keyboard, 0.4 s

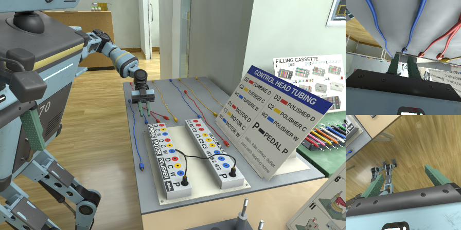R -228 214 241, 0 100 0, -8 0 -100, 110. L -128 487 931, 18 58 -80, 98 0 22, 23. Base. Camera 525, 0 47 88, 100 -1 0

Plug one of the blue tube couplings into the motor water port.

L> d3 f19 s13
